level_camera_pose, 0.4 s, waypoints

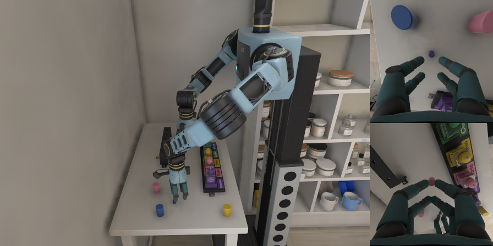R -14 601 957, 0 100 0, 89 1 -45, 8, tips 18 -11 131, 19 13 131, -19 6 129, -19 -6 128. L -52 699 741, 0 100 -1, -23 1 97, 26, tips 19 21 131, 19 -21 131, -19 -21 131, -19 21 131. Base. Camera 741, -2 46 89, 100 4 0
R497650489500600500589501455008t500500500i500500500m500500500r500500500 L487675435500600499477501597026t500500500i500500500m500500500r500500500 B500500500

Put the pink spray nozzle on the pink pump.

R517652473500600500600500491000t500511496i500482492m500491496r500509496
